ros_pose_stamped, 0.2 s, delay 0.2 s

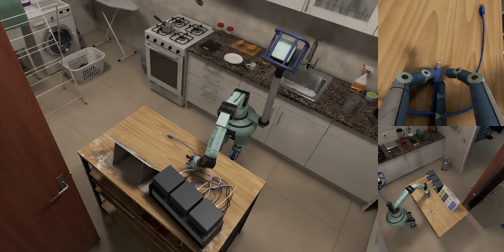R 555 4 21, -12 -62 -78, -99 16 2, 23, tips 0 -21 145, 16 9 145, -16 9 145. Base. Camera 1480 641 1574, -56 -41 -72, -64 77 6
pose: {position: {x: 0.5550, y: 0.0036, z: 0.0215}, orientation: {x: 0.614, y: -0.716, z: 0.207, w: 0.261}}
gripper: {position: 0.0227}
thumb: {thumb_x: 0.0000, thumb_y: -0.0207, thumb_z: 0.1454}
index: {index_x: 0.0165, index_y: 0.0094, index_z: 0.1448}
middle: {middle_x: -0.0159, middle_y: 0.0093, middle_z: 0.1447}
base: {forward: 0.0000, left: 0.0000, turn_left: 0.000}

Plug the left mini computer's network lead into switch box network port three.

pose: {position: {x: 0.5549, y: 0.0035, z: 0.0173}, orientation: {x: 0.614, y: -0.715, z: 0.207, w: 0.261}}
gripper: {position: 0.0297}
thumb: {thumb_x: 0.0000, thumb_y: -0.0212, thumb_z: 0.1465}
index: {index_x: 0.0175, index_y: 0.0101, index_z: 0.1463}
middle: {middle_x: -0.0200, middle_y: 0.0112, middle_z: 0.1475}
base: {forward: 0.0001, left: 0.0000, turn_left: 0.000}
